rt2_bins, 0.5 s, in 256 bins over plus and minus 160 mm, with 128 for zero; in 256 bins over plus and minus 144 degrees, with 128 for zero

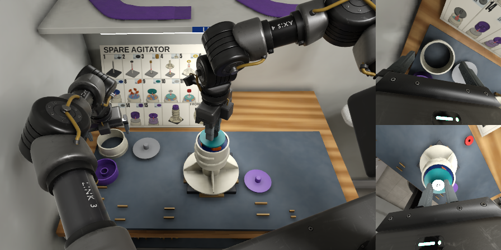R 516 -12 216, 0 0 -100, 64 -77 0, 29. L 738 263 86, 26 -2 -97, -9 -100 0, 110. Base. Camera 27 221 814, 65 -22 -73, -34 -94 -2

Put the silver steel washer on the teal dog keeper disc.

0 128 128 121 128 128 128 214 128 128 128 128 128 128 0 128 128 128
